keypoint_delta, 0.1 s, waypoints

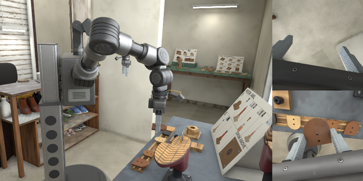R 109 351 792, 1 100 0, -13 0 -99, 57. L -82 293 1718, 0 100 0, -29 0 96, 110. Base. Camera 1281, 1 25 97, 100 -4 0

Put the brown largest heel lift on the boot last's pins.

R506468484483500490515501512 L500500500 B500500501
